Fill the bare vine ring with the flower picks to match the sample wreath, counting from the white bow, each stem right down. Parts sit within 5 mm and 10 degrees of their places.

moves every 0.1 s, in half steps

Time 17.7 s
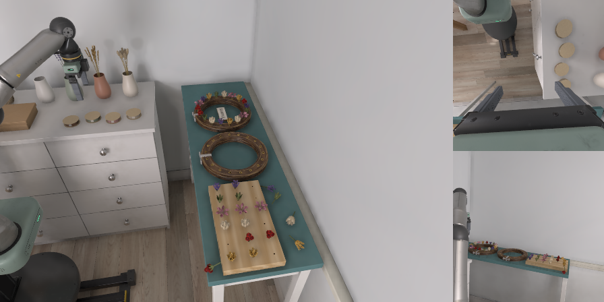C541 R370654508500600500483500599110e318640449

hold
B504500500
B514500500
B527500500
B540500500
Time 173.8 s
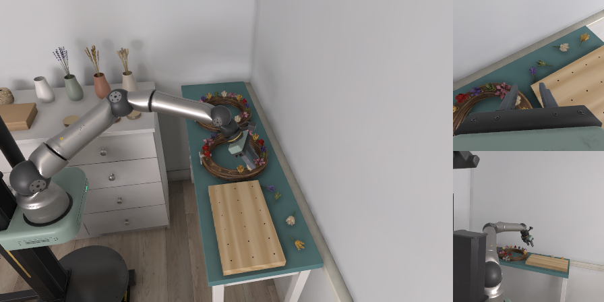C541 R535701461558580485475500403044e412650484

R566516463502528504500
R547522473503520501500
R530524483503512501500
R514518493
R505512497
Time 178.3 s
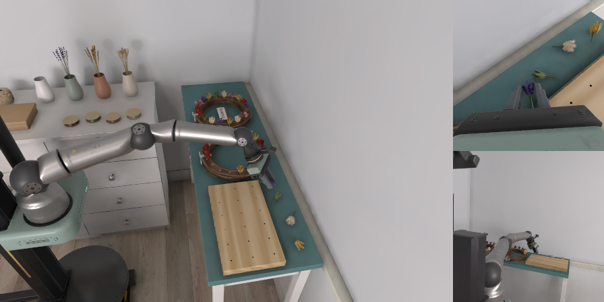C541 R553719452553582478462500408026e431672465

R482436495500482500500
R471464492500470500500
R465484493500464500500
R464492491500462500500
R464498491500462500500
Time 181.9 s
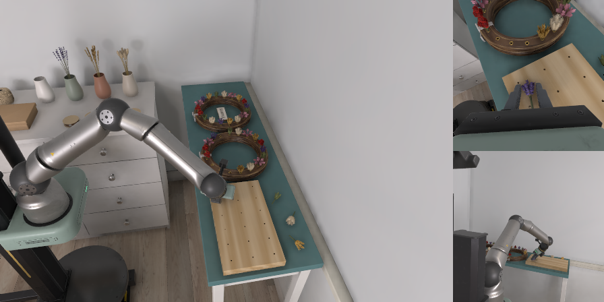C541 R504720440513582556597500478031e422632440

R500480500
R500458500
R500432500
R500414500498500501509
R498416501488500504500e477476516
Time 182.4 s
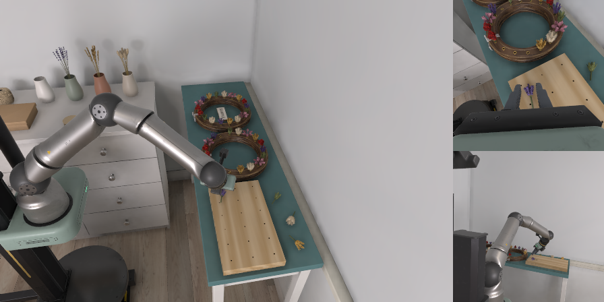C541 R504708439513582556597500477031e418627440

R500432500478500504500
R501458502470500506500
R501478497466500508500
R500492500464500509500
R499496498464500509500
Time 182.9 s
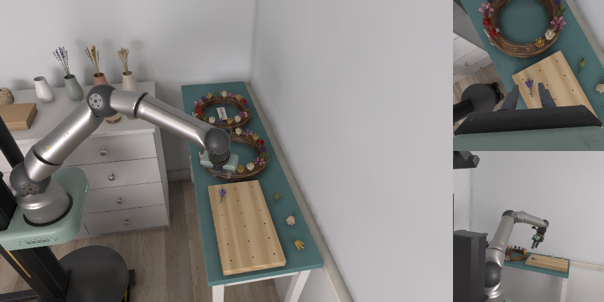C541 R504694439507595530597500477040e415625449

R499498498462500510500
R501500497462500510500
R500500500463500507500
R499500498463500507500
R499502498462500510500
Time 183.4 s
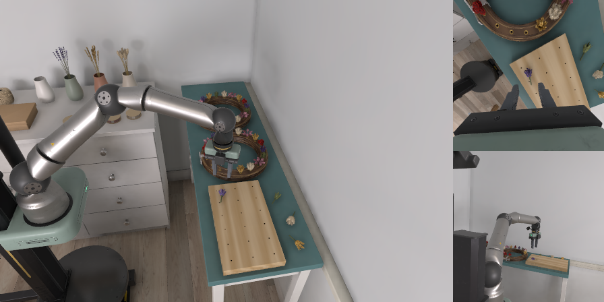C541 R504694439500600499597500477040e416632460

R501502497462500510500e514548542
R501500497464500509500e514558547
R500500500464500509500e514566547
R499502498462500510500e514570542
R500504500462500510500
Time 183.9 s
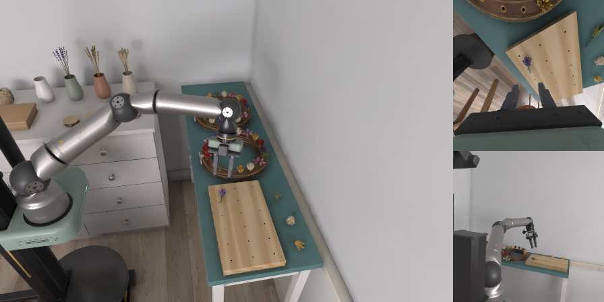C541 R504694438491591460597500477040e420648472

R500506500463500507500e512560525
R500510496463500507500e512566525
R500518500467500510500e511566517
R499522498472500507500e513558513
R499520498482500504500e504540509
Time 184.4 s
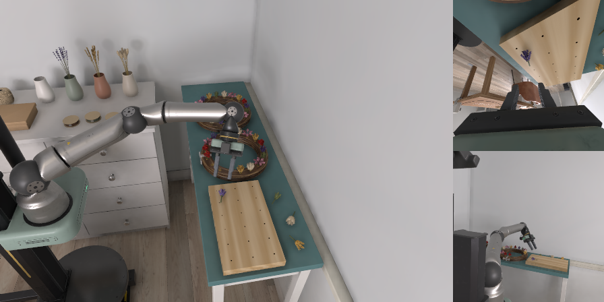C541 R504698438485573434597500477040e423665477

R500514500e498522505
R501508497e501512502
R500504500500500500500
hold
hold
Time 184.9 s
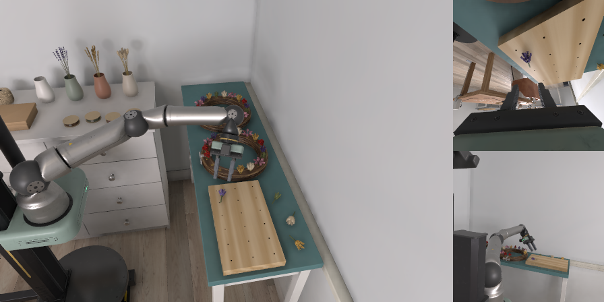C541 R504700438484571431597500477040e423668478

R502510499500494500500
R502522499500488500500
R499536503500486500500
R500546500500486500500e481528534
R500554500500490500500e483540529
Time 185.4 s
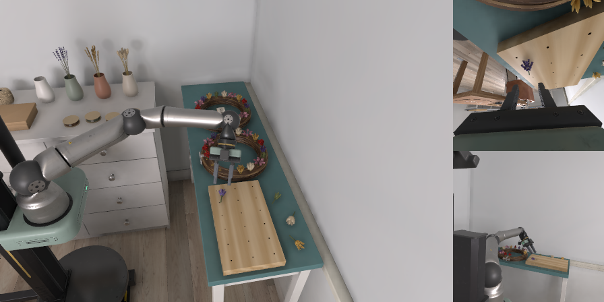C541 R504707438491571430599500487040e419672484

R501558502500494500500
R500548500
R500536500
R500524500
R501514502
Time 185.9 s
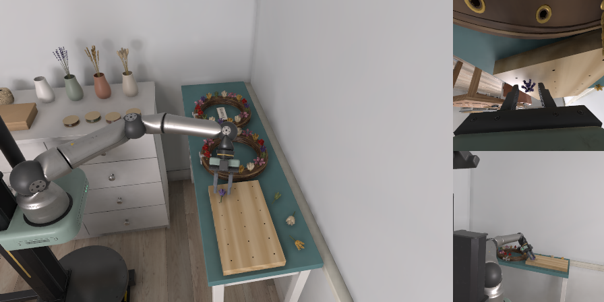C541 R504719438492571430599500489040e418679487

R500504500
hold
hold
R500500500500500500497
hold
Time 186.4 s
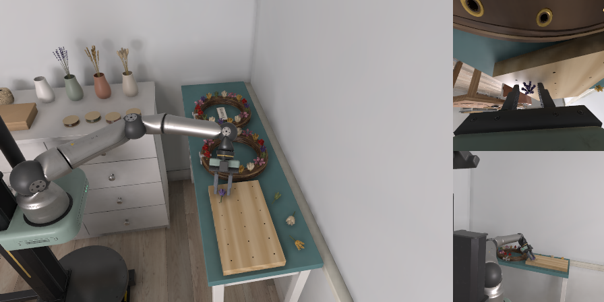C541 R504720438493571430599500490037e418679487

R500500500500500500497
hold
R500500500500500500497
hold
R500500500500500500497
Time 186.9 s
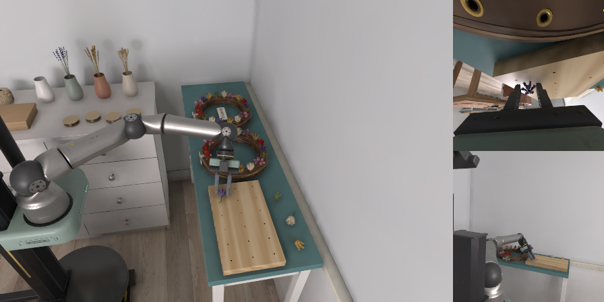C541 R504720438493571430599500490028e418679487

hold
R500500500500500500497
hold
R500500500500500500497
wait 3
R500480500
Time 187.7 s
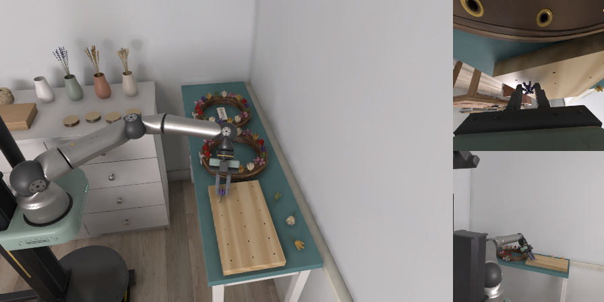C541 R504719438492571430599500490025e418679487

R500456500
R500430500
R501416502
R501420506510508497500
R503438514521516497500
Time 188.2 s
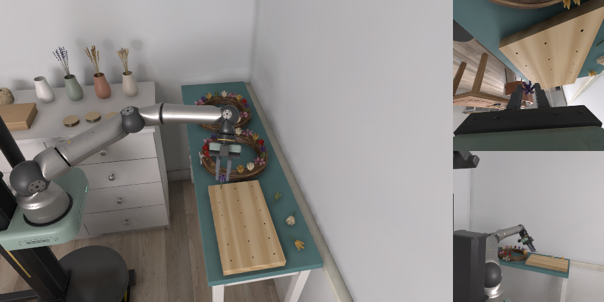C541 R504700439491575434599499485025e419669484

R505464515525520497500
R505484520529522495500
R505494520530524492500
R503496521530524492500
R506500521529522490500
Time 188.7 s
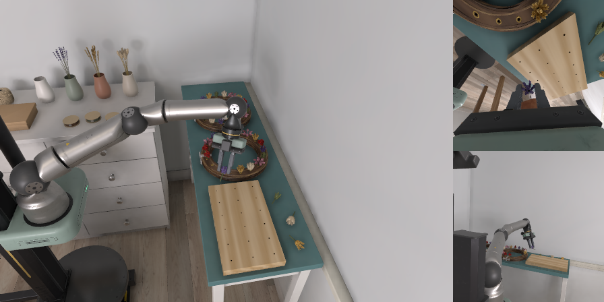C541 R506696445485590459593500465025e425660470

R506500521528522489500
R504500522528524489500
R505502520527524487500
R505502520526522485500
R506500521525522483500
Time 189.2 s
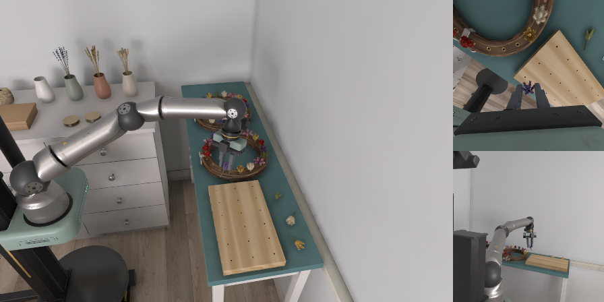C541 R507696451491599487583500445025e424653468

R506498521524524481500
R506500521524522481500
R505500520522522480500
R507500519522522480500e471480528
R506498521521522479500e470482530
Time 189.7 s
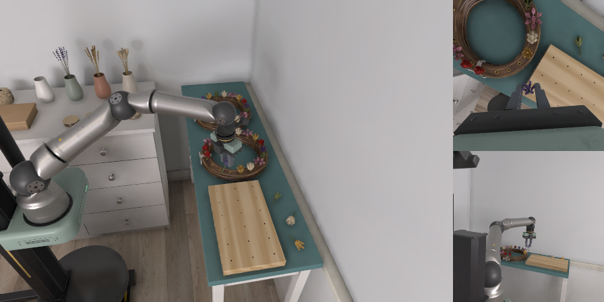C541 R509696456509599509569500428025e417646474

R507500519520524477500
R506500521520524477500
R506498521517522476500
R505498520514522475500
R505500520514522475500
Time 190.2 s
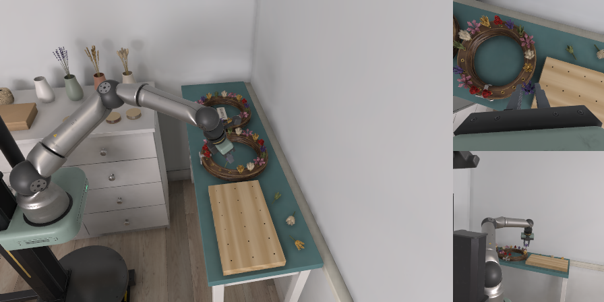C541 R510696462532592520553500415025e407641482

R507502519514524475500
R507502519514524473500
R506504521513522471500
R506510521511522472500e460508537
R506520517508520476500
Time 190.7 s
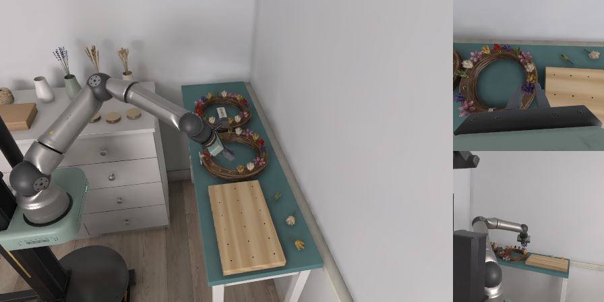C541 R512697467559578521533501406025e396639492

R504526513505516479500
R502520508503510487500
R499514503
R500508500
R500504500
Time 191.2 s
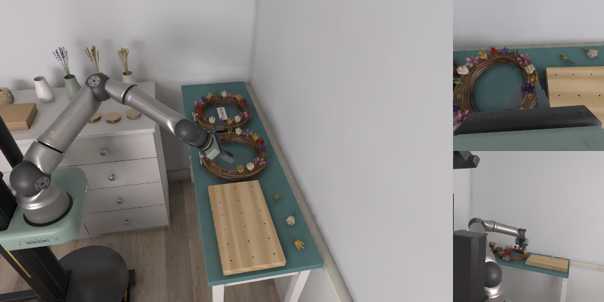C541 R513702469568571518525500403025e392642496

R500502500
hold
hold
hold
R500510500
R500522500
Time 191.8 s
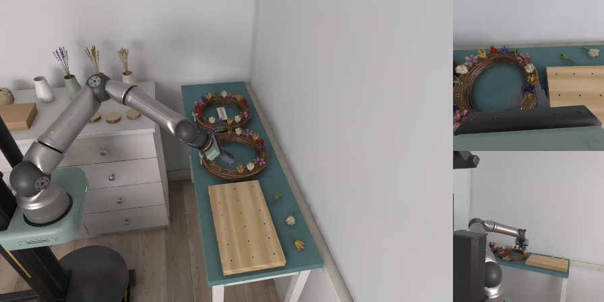C541 R513704469568571518525500403025e392642496

R502530499
R502532499
R500532500
R498530501
R500530500
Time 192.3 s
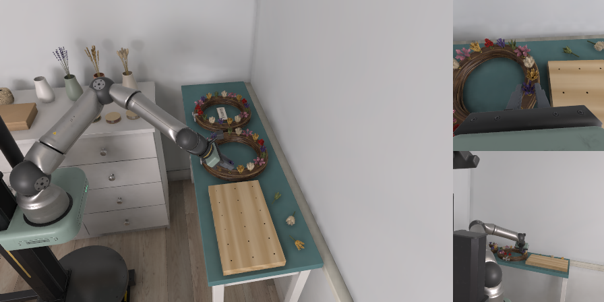C541 R513712469568571518525500403025e394646497

R500528500e504522509
R500524500e504520509
R500520500
R500512500
hold
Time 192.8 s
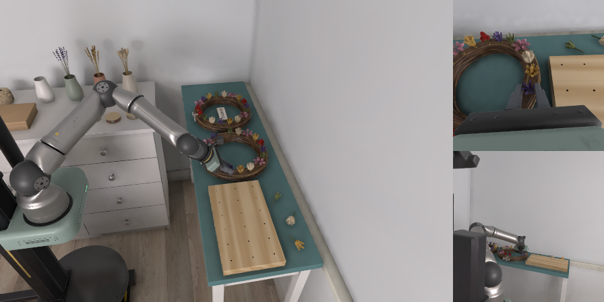C541 R513717469568571518525500403025e396650498

hold
hold
R500500500500500500505
hold
hold
hold
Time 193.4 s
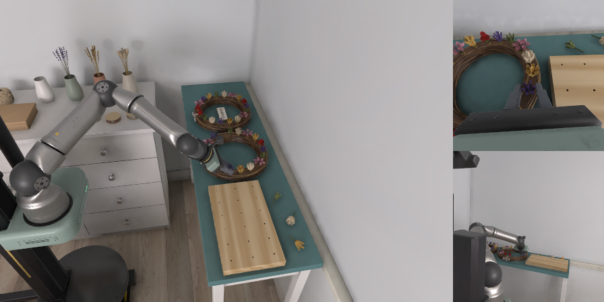C541 R513718469568571518525500403030e396650498

R500498500
R500482500
R502462499
R506440495500502500500
R515430486500508500540
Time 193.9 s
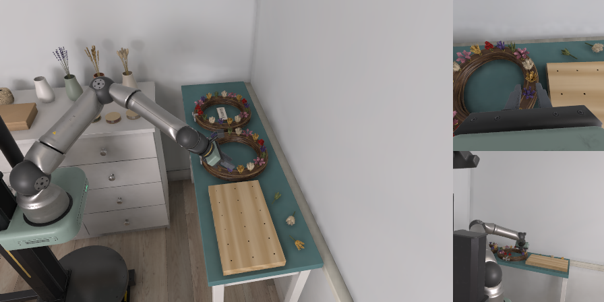C541 R514707468569571517524500403030e394645497

R538442464501518497540e516494483
R562466440501526497540e541520480
R574486428500530496515e556532474
R576494427500532496500e560540473
R576498429500532496500e563548469
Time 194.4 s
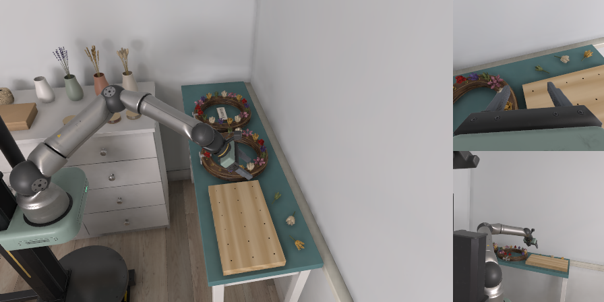C541 R532700451573569498497500400078e405650490

R576500427500532496500
R575500425500532496500
R576500427498532496500
R576500429497532495500
R573502431499530494500
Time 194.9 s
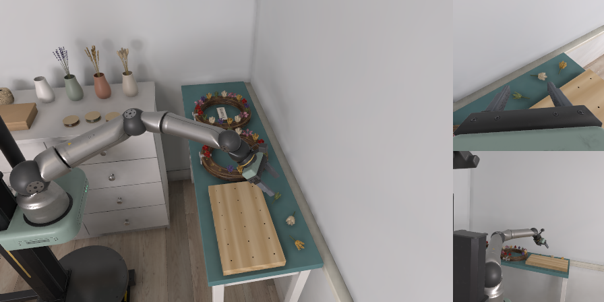C541 R553700431571566475467500406078e424665476

R567508436500528496500
R558516445498524496500
R543524461498518496500
R526528476501510497500
R513520489502504499500
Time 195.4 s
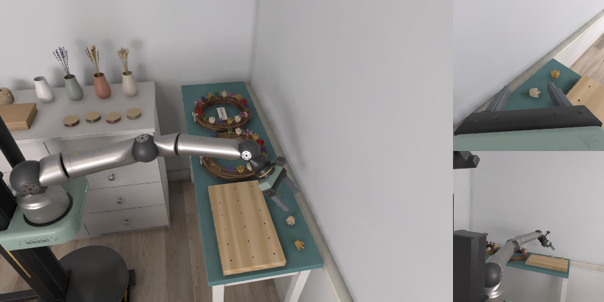C541 R565706419567565463451500413078e436677454

R503512496
R500506500
hold
hold
hold
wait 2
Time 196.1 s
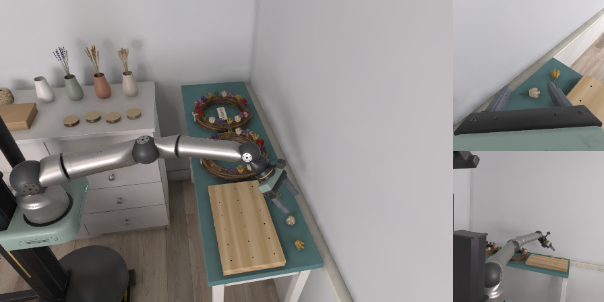C541 R565707419567565463451500413078e437678453

R506510499
R513522496500498500500
R516538492
R514548493500498500500
R511556495
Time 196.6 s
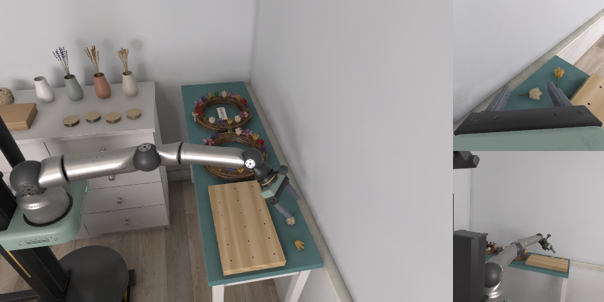C541 R568715418567565463452500412078e439682446

R505556497500498500500
R502548499
R502538499
R500524500
R500512500
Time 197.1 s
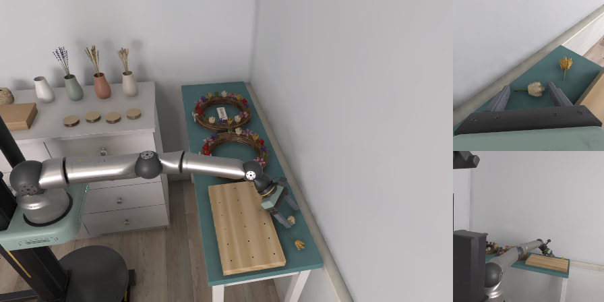C541 R569727417567565464452500412078e439688445

hold
hold
R500500500
R500500500500500500497
hold
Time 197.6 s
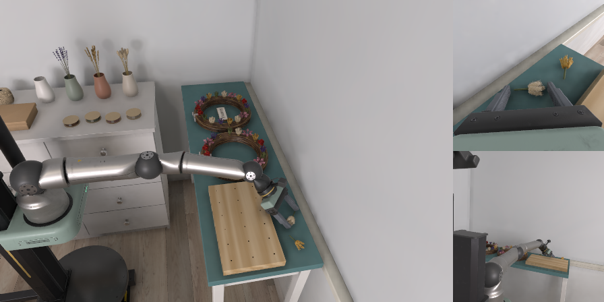C541 R569727417567565464452500412075e439689444

R500500500500500500497
hold
R500500500500500500497
hold
R500500500500500500497
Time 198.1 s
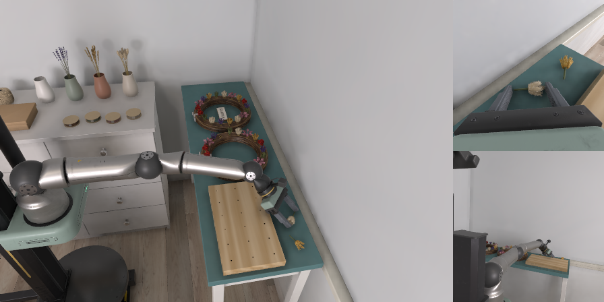C541 R569727417567565464452500412069e439689444

hold
R500500500500500500497
hold
R500500500500500500497
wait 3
R500480500
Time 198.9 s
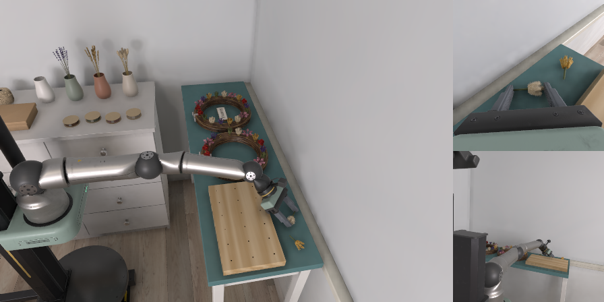C541 R569727417567565464452500412063e439689444

R498458501
R495434503
R492420506500498500500
R477438512500492500500
R460470522500490500500
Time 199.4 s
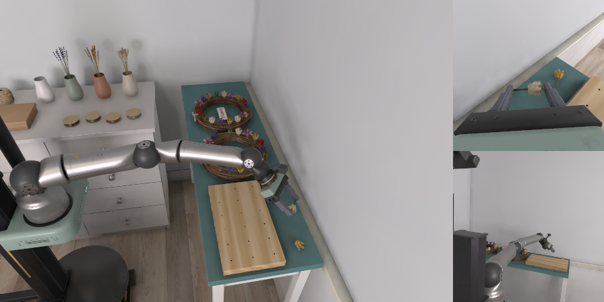C541 R566711418568565466455500411063e437679452

R450486529500490500500
R439488530500486500500
R423494538498482501500e439448597
R409498547498480501500e430442593
R403502548500478500500e427436578
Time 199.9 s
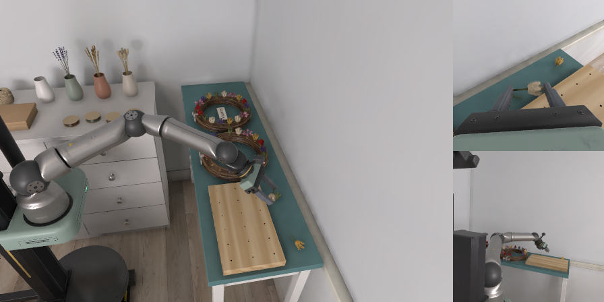C541 R550708427573564475468500405063e422666479

R405510547500478500500e431444563
R415520544498480501500
R435534535499484503500
R466544517
R491544504500498500500
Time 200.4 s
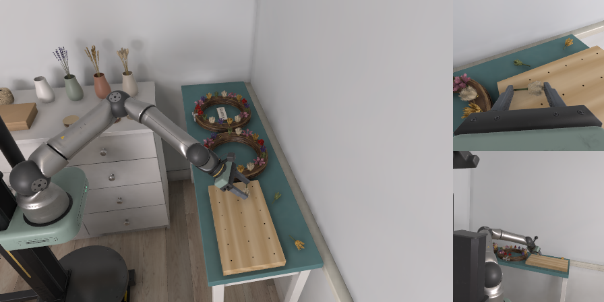C541 R527715439576564488485500401063e408657492

R500528500
R500514500
R500506500501500502500
hold
hold
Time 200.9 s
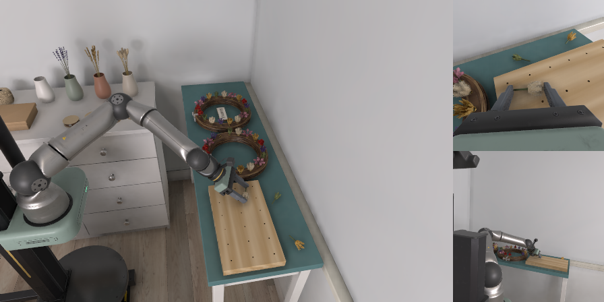C541 R527720439576564489485500401063e408659492

R500500500500500500505
hold
hold
hold
R500492500
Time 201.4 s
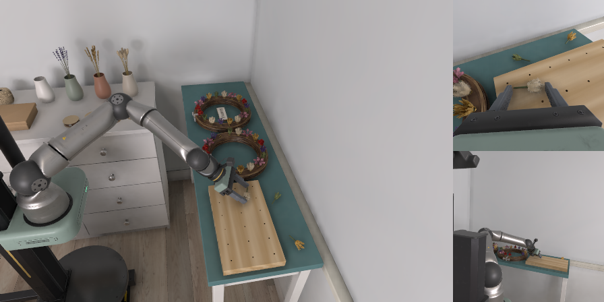C541 R527720439576564489485500401068e408659492

R500472500
R501446502e491472495
R501422502e488462493
R500408500503500501497e488454488
R499408498510502502500e491452482
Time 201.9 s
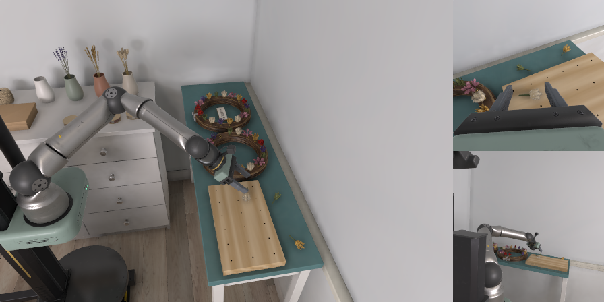C541 R527703439575565489485501401065e406651490

R501428497518506505497
R501456497527510509500
R499480498532514511497
R499490498533514513500
R500494500533514513497
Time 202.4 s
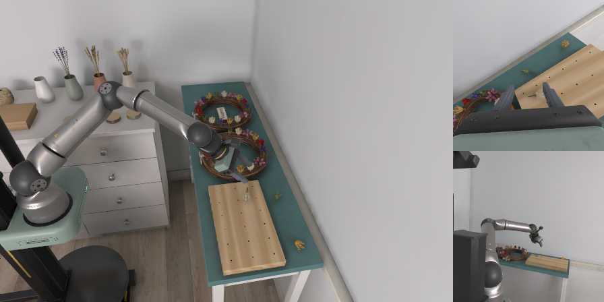C541 R527691438569572499474524406059e407642482

R499498498531514514500
R499500498531514514497
R499500498532514515500
R499500498530514516497
R500500500530516516500
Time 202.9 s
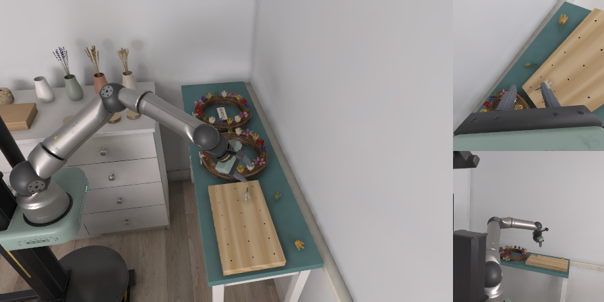C541 R527691438559579513457545422050e413639473

R500500500530516516497
R499500498529516517500
R499500498529516519497
R499500498528516520500e523508466
R498500496528516520497
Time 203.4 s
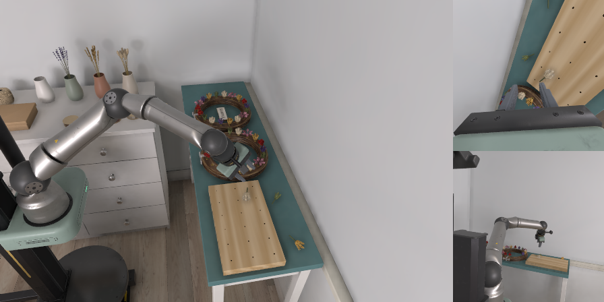C541 R526691437548583528437555445044e418639464

R499500498528516520500
R501498497526516521500
R500500500527516523500
R498502501525516523500
R499500498525516523500
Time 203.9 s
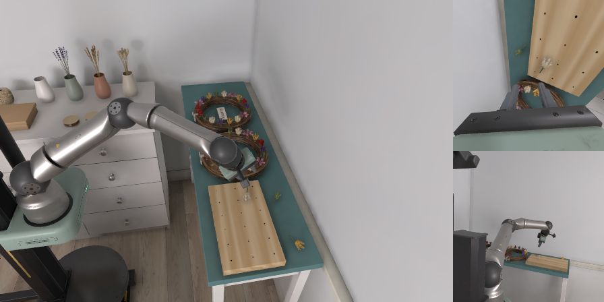C541 R526691437536583542419550471041e424641454

R499500498525516523497
R498500496523516524500
R499500498521516525500
R499500498521516525500
R499502498522516527500
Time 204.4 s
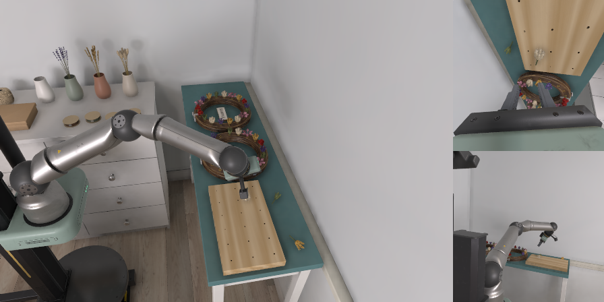C541 R526691437524580555406533494038e430645442

R500504500522514527500
R501508497520514528500
R499510498520514528500
R499518498519514524500
R499532498514510520500
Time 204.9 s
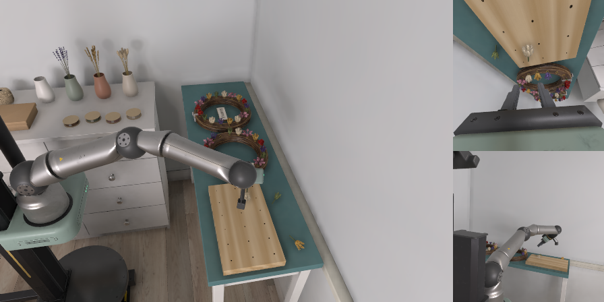C541 R526694436513573568401507512038e434653431

R500536500509506513500
R500526500
R500512500
R500506500
R500504500
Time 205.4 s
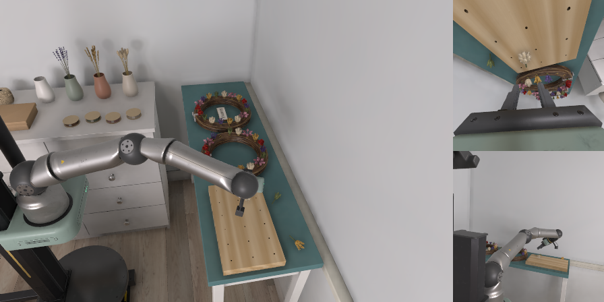C541 R526700436511570570401500515038e436656429

hold
hold
R502510499
R504522500
R506536499500498500500
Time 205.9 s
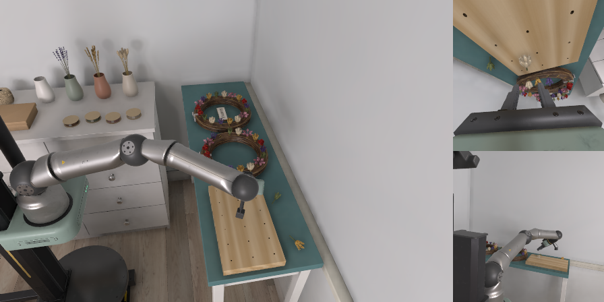C541 R526702436511571570401500515038e436658429

R504546500
R504556498
R503558501
R500550500
R500536500
